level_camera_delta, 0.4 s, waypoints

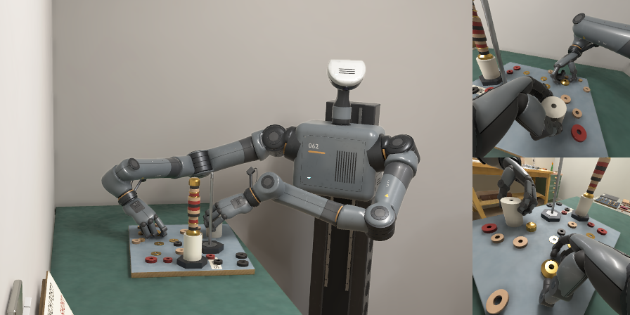R -236 632 1966, 30 90 30, 60 7 -79, 29, tips 18 15 108, 27 77 109, 6 44 75, -13 40 67. L -44 576 1980, -44 73 52, 76 -1 66, 44, tips 16 -17 123, 26 -77 125, 6 -78 125, -15 -70 121. Camera 648, 1 18 98, 100 -4 0

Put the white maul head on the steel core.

R500501500500500500501t500500500i500501500m500500500r500500501 L501446492499500501486t503485498i499511498m500508498r500500500
